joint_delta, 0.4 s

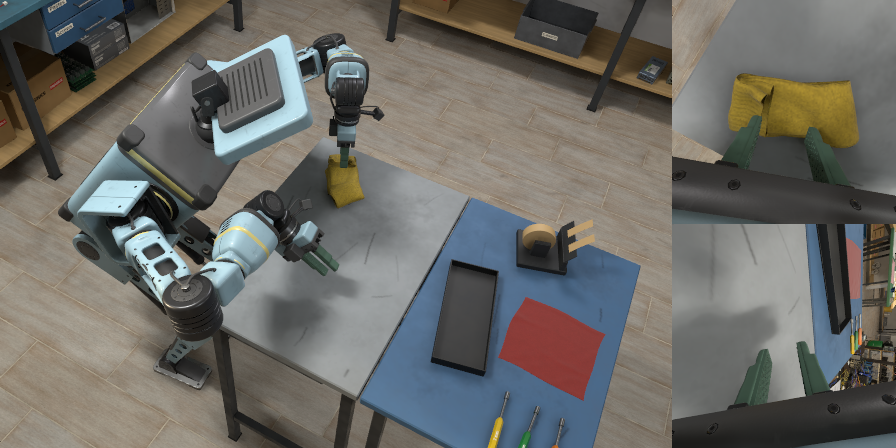R joints 147 41 -99 137 -127 88 9, 517 -141 898, 77 0 -64, 64 0 77, 30. L joints 135 58 -76 124 -74 100 -93, 430 238 895, 3 -8 -100, 31 -95 8, 50. Torso joints 243. Base. Camera 757 -1000 2061, -17 64 -75, 94 32 6

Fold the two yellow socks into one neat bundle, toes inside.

R498500498500497499501500 L506423476471489524544500 T502 B500500500
